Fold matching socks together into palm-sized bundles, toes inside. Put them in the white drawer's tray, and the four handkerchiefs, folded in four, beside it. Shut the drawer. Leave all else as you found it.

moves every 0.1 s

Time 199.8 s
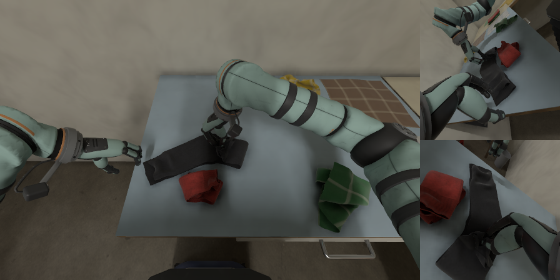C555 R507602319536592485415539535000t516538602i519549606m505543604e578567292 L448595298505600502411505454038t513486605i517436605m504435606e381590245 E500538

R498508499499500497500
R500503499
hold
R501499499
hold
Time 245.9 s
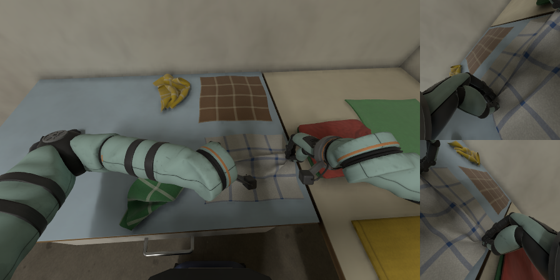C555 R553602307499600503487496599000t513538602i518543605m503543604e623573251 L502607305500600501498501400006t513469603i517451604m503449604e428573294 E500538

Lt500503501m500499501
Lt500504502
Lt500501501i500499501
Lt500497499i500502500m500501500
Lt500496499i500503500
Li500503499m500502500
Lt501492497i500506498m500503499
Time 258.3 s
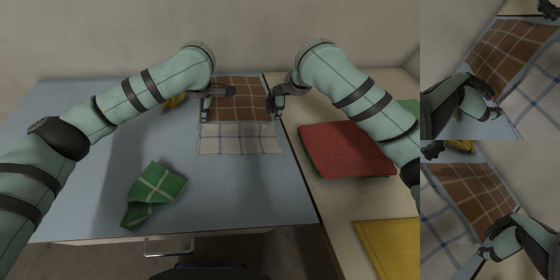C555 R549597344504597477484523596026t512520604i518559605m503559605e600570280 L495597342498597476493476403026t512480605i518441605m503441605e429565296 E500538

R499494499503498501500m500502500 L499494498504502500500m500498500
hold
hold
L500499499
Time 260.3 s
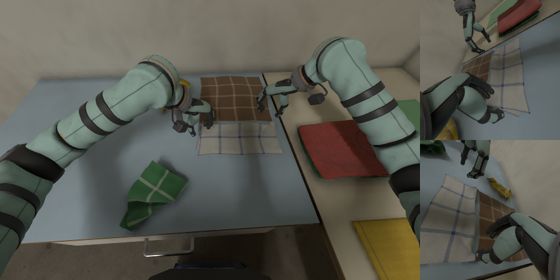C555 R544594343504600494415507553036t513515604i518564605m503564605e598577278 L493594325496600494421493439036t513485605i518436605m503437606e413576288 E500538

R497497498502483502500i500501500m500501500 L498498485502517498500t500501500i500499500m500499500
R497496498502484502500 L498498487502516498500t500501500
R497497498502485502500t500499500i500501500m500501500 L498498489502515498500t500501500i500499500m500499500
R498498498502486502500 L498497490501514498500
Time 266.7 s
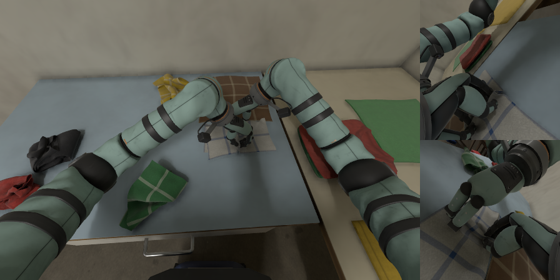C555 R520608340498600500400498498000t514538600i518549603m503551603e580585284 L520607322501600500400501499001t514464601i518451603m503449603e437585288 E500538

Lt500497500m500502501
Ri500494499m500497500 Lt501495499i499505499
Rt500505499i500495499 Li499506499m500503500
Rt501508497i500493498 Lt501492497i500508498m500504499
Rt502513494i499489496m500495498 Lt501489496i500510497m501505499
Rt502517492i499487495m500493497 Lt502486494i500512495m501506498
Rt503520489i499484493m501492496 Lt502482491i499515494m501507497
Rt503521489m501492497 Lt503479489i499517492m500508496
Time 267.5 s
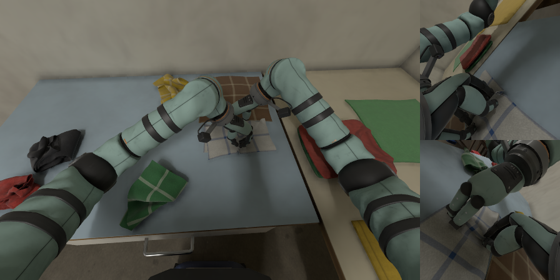C555 R520607340498600500400498498000t513538601i517549604m503550604e580585284 L520607322501600500400501499000t514463602i518452604m504451604e437585289 E500538

Rt503521488i500483492m501491496 Lt503478488i498518492m500509496
Lt503477487
Ri501482492 Li501519491m500508496
Lt503476487i498519491m500509496
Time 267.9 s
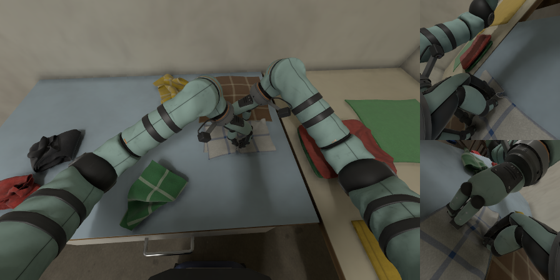C555 R520607340498600500400498498000t513538601i516550604m503550604e580585284 L520607322501600500400501499000t513463602i519453604m504453604e437585289 E500538

hold
Rt504521488
Li500520490m501509496
R500499500 L499500500t505476486
R500497500 L499498500
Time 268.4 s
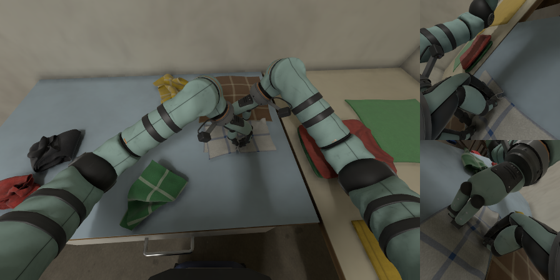C555 R520607340498600500400498498000t513538601i516550604m503550604e580585284 L520607322501600500400501499000t512463602i516452605m503454604e437585289 E500538

R500494500 L500494499
R500489499 L500490498500499500500i500521490
R499485498500499499500 L500486498e503496502
R499483498 L500483498
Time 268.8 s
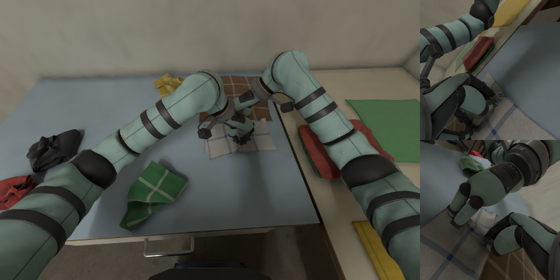C555 R520603340499600500400499497000t513538601i515550604m503550604e580583285 L520603322501600500400501498000t512463602i517453605m504454604e437584289 E500538

R499482499 L501482498m501509496
R499482499 L501481498
R500482499501499499500 L500481499500499501500
R500482499 L500482498t504475486
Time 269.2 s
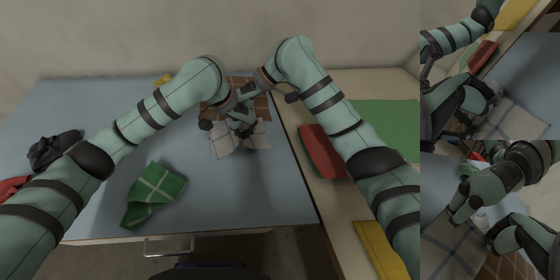C555 R520595340500600500400500497000t513538601i515550604m503550604e581578287 L520595321500600500400500497000t513463602i518453605m505455604e437579292 E500538

R499482499e495492505 L500483497
R499483498 L500484497
R498483497 L499483496m499509495
R498482496500499500500 L498482495500499500500
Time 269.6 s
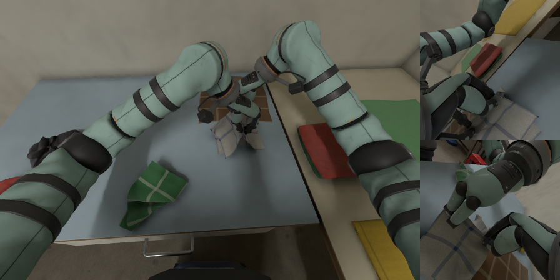C555 R520588339500600501400500496000t513538601i515550604m503550604e581575288 L520588321500600500400500497000t512463602i518453605m504455604e437574294 E500538

R498482494 L499481493
R498482492 L499481492
R498482491 L498482491
R497484491 L498484490t505474485
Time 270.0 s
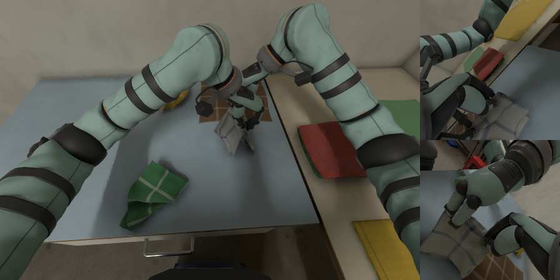C555 R519581336500600501400500496000t513538601i515550604m503550604e583570289 L520581317500600501400500496000t512463602i518453605m503455604e436569295 E500538

R497486490499499500500 L498487490499499500500i499521489
R497489490 L498490489
R497493489 L497493488e498502500
R497496487 L497495486
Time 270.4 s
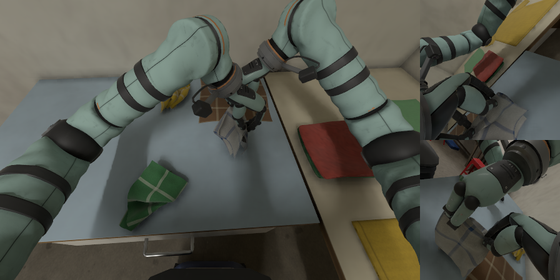C555 R518577331500600500400500495000t513538601i515550604m503550604e584568290 L519577313500600500400500495000t512463602i517453605m503455604e435567296 E500538

R496497484 L497497483
R496497481 L496497480
R495498477 L495498477
R495498475e504507495 L495498475
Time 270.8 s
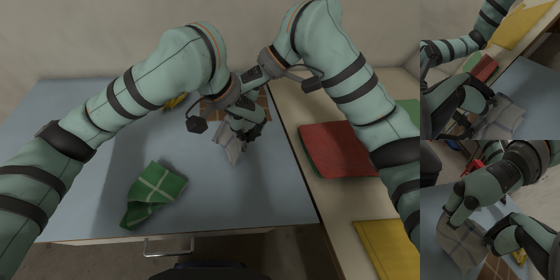C555 R516576323500600500400500495000t513538601i515550604m503550604e587569288 L517576304500600500400500495000t512463602i517453605m503455604e432567296 E500538

R495498474500500500500 L495497473
R494498473 L494497472
R494499472 L494498473
R495499473 L495498473e496503499
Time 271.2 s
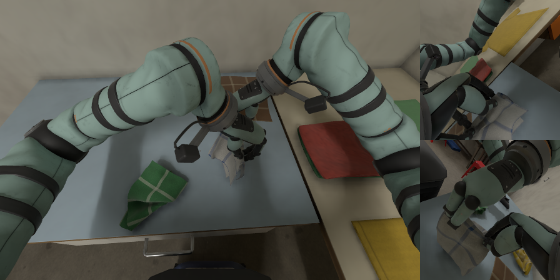C555 R514576311500600501400500495000t513538601i515550604m503550604e590571286 L515576293500600500400500495000t512463602i517453605m503455604e428567295 E500538

R495498474 L495498474
R495498476 L495498476
R496499479 L496498479
R496499482e500505498 L496498481
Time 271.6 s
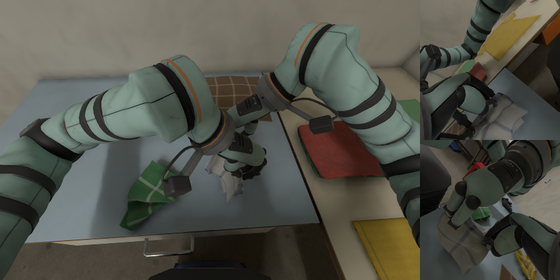C555 R512576302500600501400500495000t513538601i515550604m503550604e592571285 L513576283500600500400500495000t512463602i517453605m503455604e427566295 E500538

R497499486 L497499486
R498499491 L498499491
R499499495 L499498495
hold
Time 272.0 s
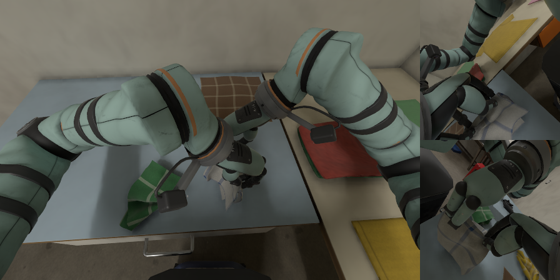C555 R511576298500600500400500495000t513538601i515550604m503550604e592571285 L512576280500600500400500495000t512463602i517453605m503455604e426565296 E500538

hold
hold
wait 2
L500499498
hold
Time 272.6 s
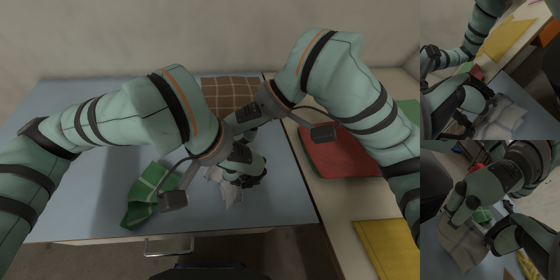C555 R511576298500600500400500495000t513538601i515550604m503550604e592571285 L512576280500600500400500495000t512463602i517453605m503455604e426565296 E500538

hold
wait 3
R501501499500500506500 L501501499500500505500
R503504499500500511500 L503504499500500511500
R506507500499500513500 L506507499499500513500
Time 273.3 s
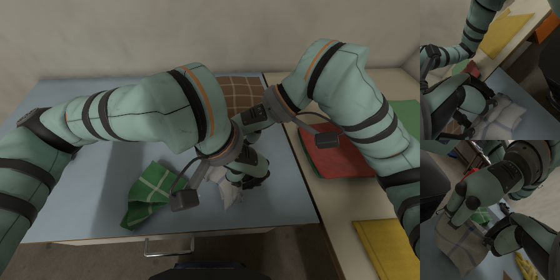C555 R512578298489599500401489495000t513538601i515550604m503550604e594577281 L513578280489599499401489495000t512463602i517453605m503455604e429561297 E500538

R507508500499500513500 L507508499499500513500e519486505
R507507500500500510500 L507506499500500510500e518492503
R508506500500500506500 L508504499500500506500e514496502
R509505499500500503500 L509504499500500503500
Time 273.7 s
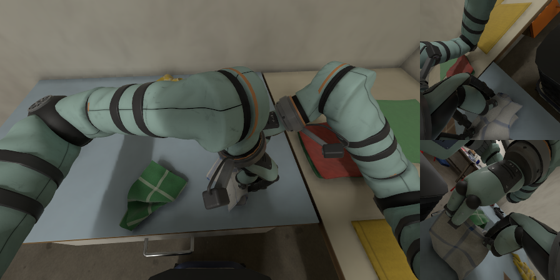C555 R515581298476597499403476495000t513538601i515550604m503550604e596587273 L516581280476597498403476495000t512463602i517453605m503455604e437556299 E500538

R511504500500500503500 L511504499500500503500
R512503500500500503500 L513503500500500503500
R513503500500500502500e505509489 L514503500500500502500
R514503500500500502500 L514503499500500502500
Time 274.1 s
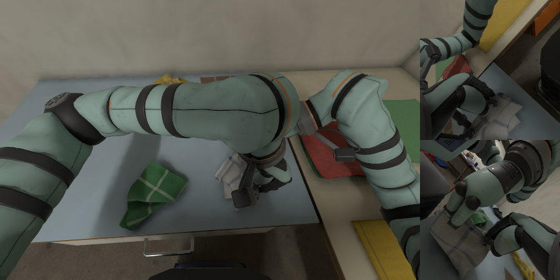C555 R521583299472596499404471495000t513538601i515550604m503550604e599591267 L522583280471596498404471495000t512463602i517453605m503455604e443555299 E500538

R513504500500500502500 L513503500501500502500
R512504500500500502500 L512504500501500502500
R511504500 L512505499500500502500
R510505500 L511505499
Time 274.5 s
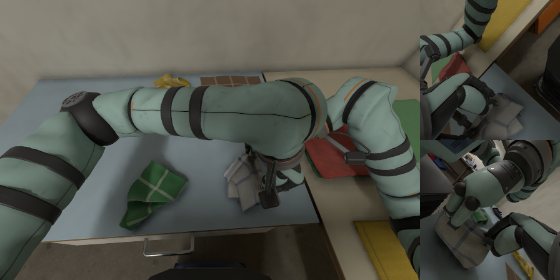C555 R526585299469595499405469495000t513538601i515550604m503550604e602593262 L528586280468595498405468495000t512463602i517453605m503455604e450554298 E500538

R510506500500500499500 L510505499500500501500
R510506500 L510505499500500502500
R511506500500500499500 L511506500e512508497
R511507500 L511507500500500501500
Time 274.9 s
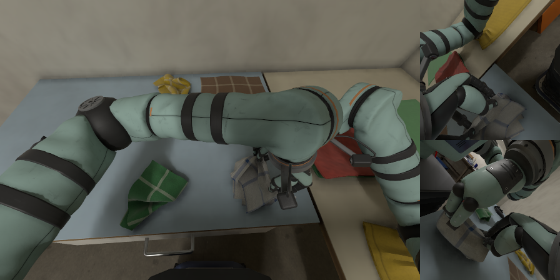C555 R532589299470595499405470495000t513538601i515550604m503550604e606594259 L533589281465594498406465495000t512463602i517453605m503455604e456556297 E500538

R511507500500500499500 L511507500500500501500
R511508500 L512507499500500501500
R512507500500500499500 L513507499500500502500
R513508499e500504494 L514507499501500502500
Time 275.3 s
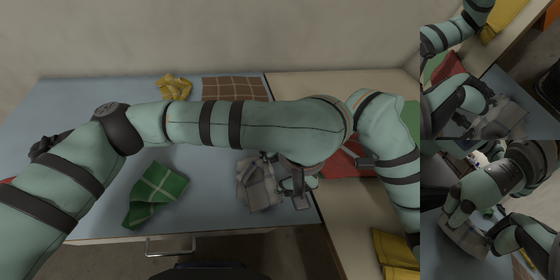C555 R537592300472596499404472495000t513538601i515550604m503550604e609594255 L538593281463593497407463496000t512463602i517453605m503455604e463557295 E500538

R514508499500500499500 L515507499501500502500
R505499499500500501500 L502498498499500501500
hold
R504500499
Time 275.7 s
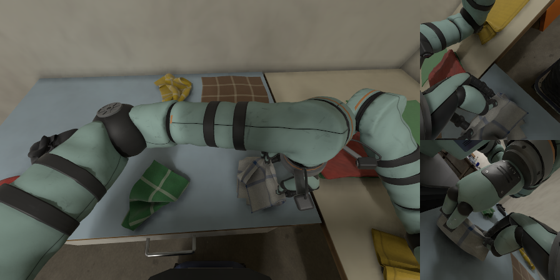C555 R537592300472596499404472494000t513538601i515550604m503550604e610595254 L538593281463593497407463496000t512463602i517453605m503455604e464558295 E500538

R504500499500500500500 L504498499
hold
hold
Re502496501
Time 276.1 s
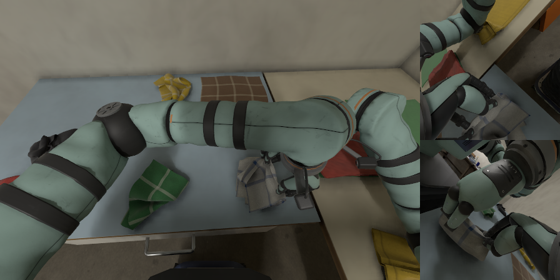C555 R537592300472596499404472494000t513538601i515550604m503550604e609594255 L538593281463593497407462496000t512463602i517453605m503455604e463557296 E500538

Re505493501
Re505492501
hold
hold
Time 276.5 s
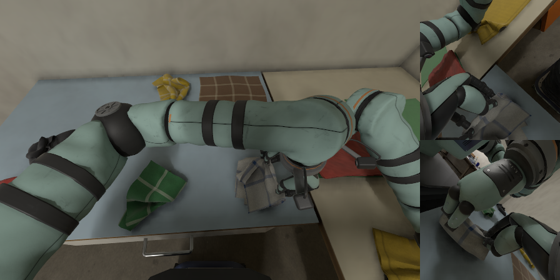C555 R536592300472596499404472494000t513538601i515550604m503550604e609592255 L537593281462593497408462496000t512463602i517453605m503455604e461557295 E500538

hold
hold
R500499499
R499498499e511485501
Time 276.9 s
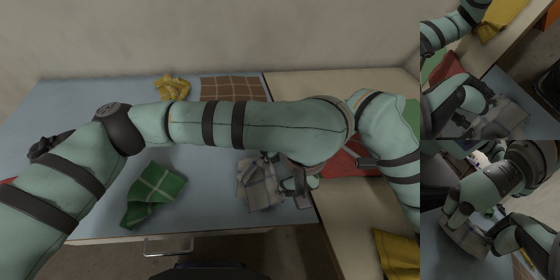C555 R536592300472596499404472494000t513538601i515550604m503550604e609592254 L537593281462593497408462496000t512462602i517453605m503455604e461557295 E500538

Re524466501
R499499499e526456501
Re523453501
Re518452502
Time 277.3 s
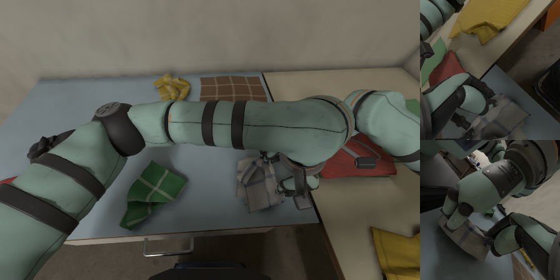C555 R536592300472596499404472494000t513538601i515550604m503550604e620574255 L537593281462593497408462496000t512462602i517453605m503455604e461557295 E500538

Re513454503
Re508457504
Re504460504
Re501463504
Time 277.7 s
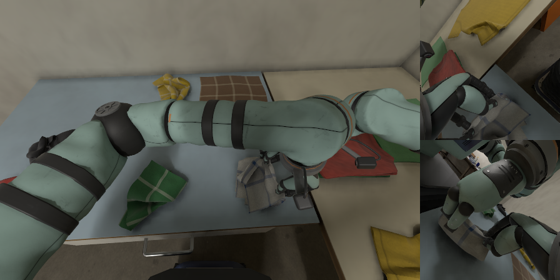C555 R536592300472596499404472494000t513539601i515550604m503550604e624554256 L537593281462593497408462496000t512463602i517453605m503455604e461557295 E500538

Re499467504
Re497472505
hold
Re498494503
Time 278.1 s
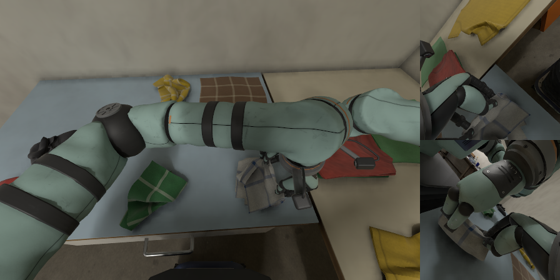C555 R536593300472596499404472494000t513539601i515550604m503550604e624543257 L537593281462593497408462496000t512463602i517453605m503455604e461558295 E500538

hold
hold
hold
R501500499 L501499499
R503501500 L502501499
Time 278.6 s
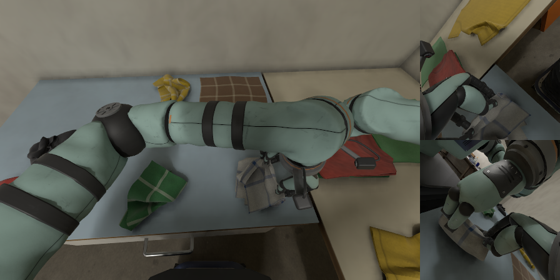C555 R536593300472596499404472494000t513539601i515550604m503550604e624542257 L537593281462593497408462496000t512463602i517453605m503455604e462558295 E500538

R505503501 L505503499501500499500
R506505501 L507505499
R508507501 L508506499
R510508501 L509507499501500500500
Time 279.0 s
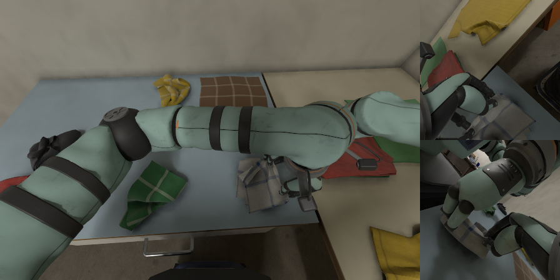C555 R539595300472596499404472494000t513539601i516550604m503550604e625542256 L540596282463593497407463496000t512463602i517453605m503455604e464559294 E500538

R510507501500500499500 L510507499
R509507501 L510507499
R508508501500501499500 L509507499
R508508501500501498500 L508507499
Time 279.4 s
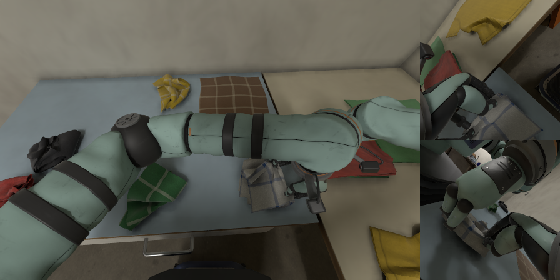C555 R544599301472596499404472495000t513539601i516550604m503550604e625543254 L545599282463593498407462495000t512463602i517453605m503455604e468561292 E500538

R508507501500500498500 L509508499
R508508501500500497500 L509509499
R507508500500500497500 L509508499
R506507500501500497500 L508507498
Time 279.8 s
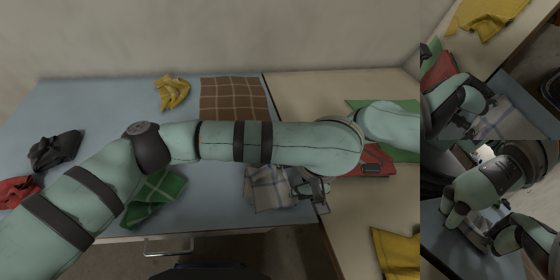C555 R548603301476597498403476495000t513539601i516550604m503550604e626544254 L549604282463593498407462495000t512463602i517453605m503455604e472563290 E500538

R505505500501500497500 L506506498e505498499
R503503500500500497500 L503504498e503495501
hold
L500499498
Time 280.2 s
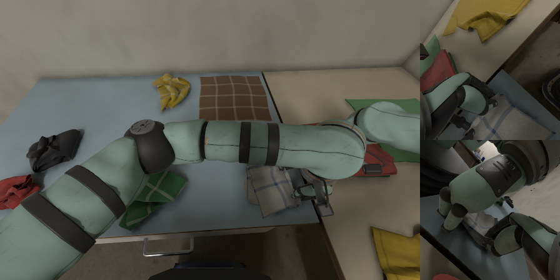C555 R549605301479598498402479495000t513539601i516550604m503550604e626544253 L551605282463593498407463495000t512463602i517453605m503455604e473562290 E500538

hold
hold
Rt503520489i501482492m501491496 L500498498500500499500t505475486i499521490
R499498500501500499500t503516492i501485494m501492497 L500497498t504482491i499516493m501506497e499495501
R499497500501500498500t502511496i501489496m501495498 L500497498500500498500t502496499i500506498m501500500e498495502
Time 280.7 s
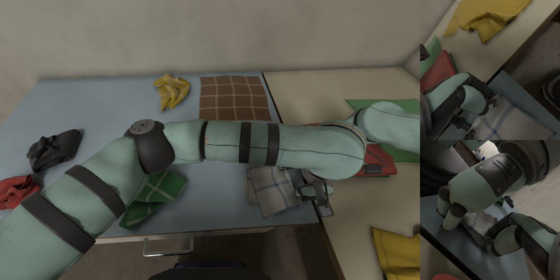C555 R550605301480598499402480494000t514538601i517550604m503550604e626544253 L551605282463593498407463495000t512463602i517453605m503455604e473561290 E500538

R500496500500501498500t501509497i500490497 L501496498500500497500t501507502i501499500m500496501
R500496500500501498500t500504499i500493498m500497499 L501496499t502511502i503495500m500493501
R500496499500500497500t499495502i500498500m500501500 L501496499501500498500t502509502i502497501m500496501
R500497499t499487503i500504501m500504501 L501496499501500497500t501509501i501494500m500494500
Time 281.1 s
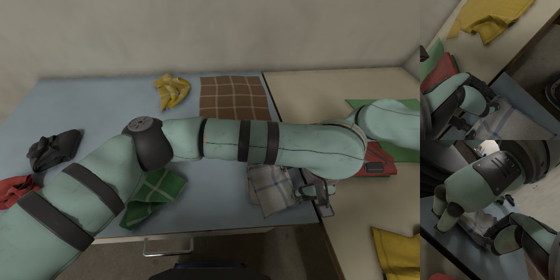C555 R550604301483599499402483495000t514537602i517549605m504550605e625543254 L552604282467594499406467495009t513471604i518450605m503449605e472561290 E500538

R500497499500500498500i500503501m500503501 L500496500t500503500i500498500m500498500
R500497499501500498500t499485501i500508500m500506500 L500497500500500498500t499504500i500495500m500496500
R500497499501500498500t500492500i500505500 L500497499
R500497499500500499500t500496500 Lt500502500i500497500
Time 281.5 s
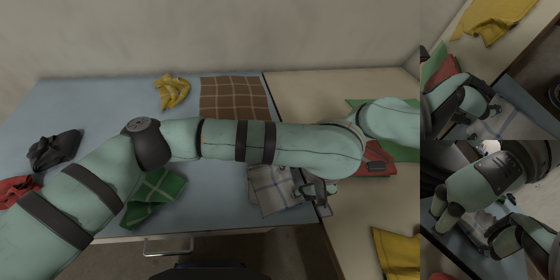C555 R551603302486599499401486495021t513522604i517555605m504555605e625542254 L553604282469595499405469495018t513476605i518445605m504445606e472561290 E500538

hold
R499499499
hold
hold
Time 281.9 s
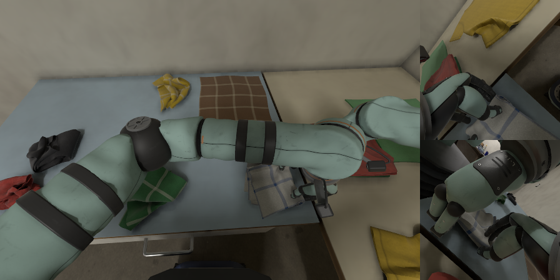C555 R551603301486599499401486495023t513522605i517557605m504557605e625542254 L553604282469595499405469495020t513477605i518444605m504445606e472561290 E500538

hold
L498498499
hold
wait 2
R499493499500500499500 L499493498500500498500
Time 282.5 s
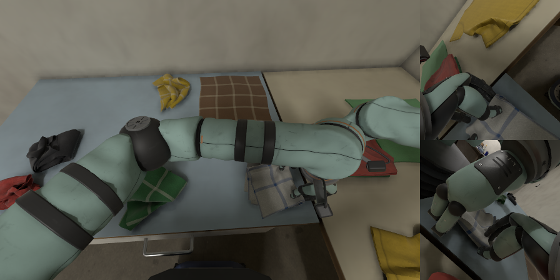C555 R551603301486599499401486495023t513522605i517557605m504557605e625542254 L553603282469595499405469495020t513477605i518444605m504445606e471561291 E500538

R499487499500500498500 L498487498500500495500
R498481499500500498500 L497481499501500494500
R498477500500500498500 L497477499501500493500
R499478500500501497500 L498478499500499493500
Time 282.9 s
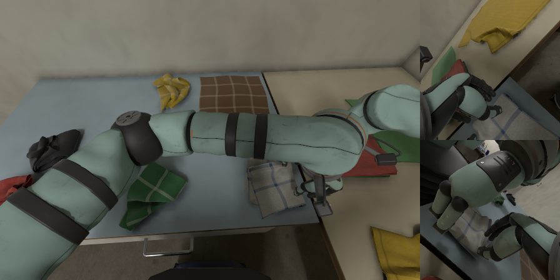C555 R551596302489599499401489495023t513522605i517557605m504557605e625538253 L552596282478598500403478495020t513477605i518444605m504445606e468559293 E500538

R499481501500502497500i500501500m500501500 L497482500500498494500t500501500i500499500m500499500
R499485503500505498500 L492485501501494495500
R499488505500508498500t500499500i500501500 L485488503501490496500t500502500i500498500m500498500
R498489509500510498500i500501500m500501500 L477490505501489496500i500499500
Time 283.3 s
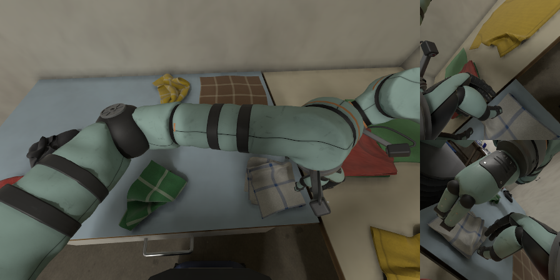C555 R551590303493600500400493502023t513522605i518557605m504558605e625535253 L549590283486599499402486486021t513477605i518443605m504444606e462557295 E500538

R498490512500511498500t500498500i500501500m500501500e498495504 L470491508501489496500t500502500i500498500m500498500
R499491514500512498500i500501500m500501500e497494506 L464491510501488496500t500502500
R499492516500513498500t500498500i500502500m500502500 L461491512501487496500t500502500i500498500m500498500
R499493518500514498500 L459493513501487497500t500502500e459503503
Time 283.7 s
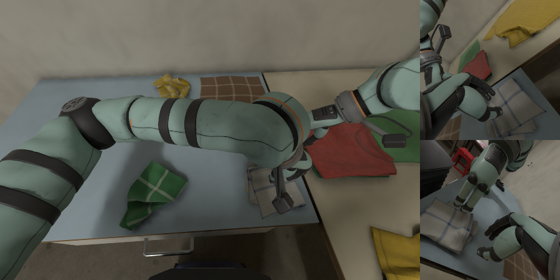C555 R551587310496600500402496521026t513520605i518559605m504559605e624533254 L535587288493600499406494468025t513479605i518441605m503442606e445557298 E500538

R499493518500514498500t500498500 L459494514501487497500t500502500i500498500m500498500
R499494519500514498500i500501500 L460495515501487497500i500499500
R499495519500514498500t500498500i500501500m500501500 L462496515501487497500t500502500i500498500m500498500
R498497519500514498500i500501500 L465498516501487498500
